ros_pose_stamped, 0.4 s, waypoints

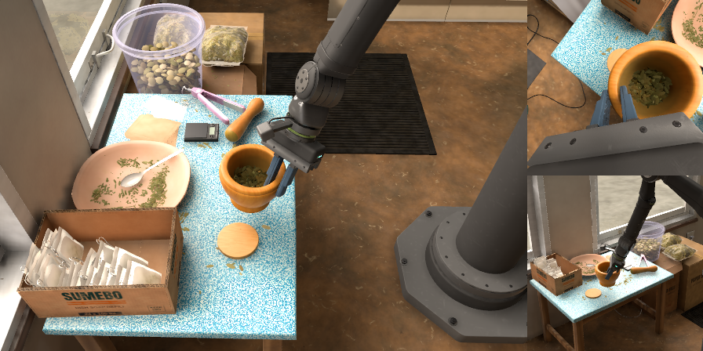R 324 545 139, 2 45 -89, 99 11 8, 20. Camera -99 977 859, 48 -45 -75, -69 -72 0
pose: {position: {x: 0.3240, y: 0.5447, z: 0.1388}, orientation: {x: -0.640, y: -0.732, z: -0.182, w: 0.145}}
gripper: {position: 0.0196}

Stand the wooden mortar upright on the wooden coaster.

pose: {position: {x: 0.2937, y: 0.6112, z: 0.1322}, orientation: {x: -0.599, y: -0.766, z: -0.177, w: 0.156}}
gripper: {position: 0.0002}
